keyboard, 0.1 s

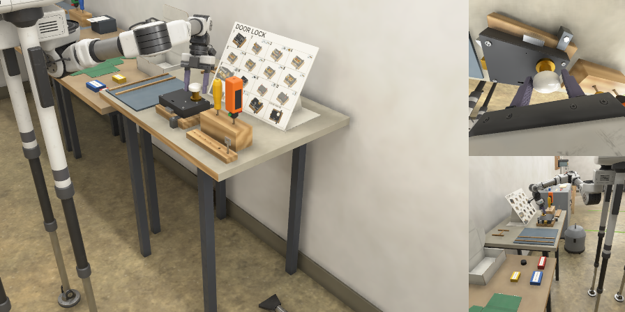R -141 708 1653, -11 94 -31, 95 0 -31, 56. Base. Camera 1691, 0 51 86, 100 0 0

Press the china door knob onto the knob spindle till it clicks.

-
